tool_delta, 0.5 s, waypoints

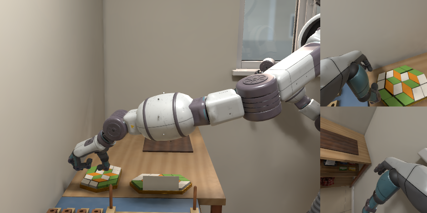R 501 380 2019, 0 100 0, -83 0 56, 119, tips 21 -14 152, 30 130 154, 6 130 155. L -246 481 1192, 0 93 37, 100 0 -1, 28, tips 24 -25 134, 25 -91 135, 9 -55 89. Base. Camera 1384, 0 20 98, 100 -1 0

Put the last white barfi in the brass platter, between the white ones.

R500499500500500500500t500500500 L443554425499501500499t500501500i500500500m500500504 B500500500
